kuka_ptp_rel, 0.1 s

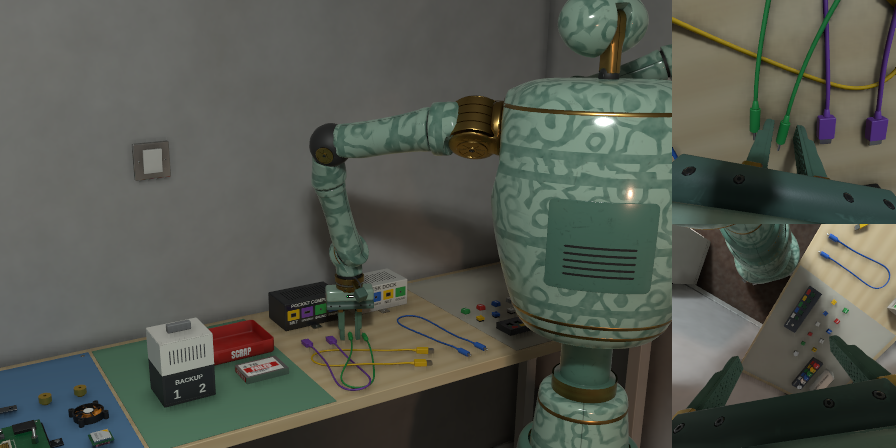R joints 119 1 -109 102 136 -81 115, 344 55 366, 0 0 -100, 0 100 0, 110. L joints 50 83 -116 92 79 -25 48, 180 535 12, 0 -1 -100, -34 94 0, 26. Torso joints 425. Base. Camera -1538 72 812, 92 27 -28, 27 -96 -1

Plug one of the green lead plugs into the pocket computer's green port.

R: PTP_REL {A1 -0.01, A2 -0.04, A3 0.00, A4 -0.05, A5 0.02, A6 -0.02, A7 0.00}
L: PTP_REL {A1 0.00, A2 -0.02, A3 -0.01, A4 -0.06, A5 0.12, A6 0.03, A7 -0.13}
L: GRIP(25.9)
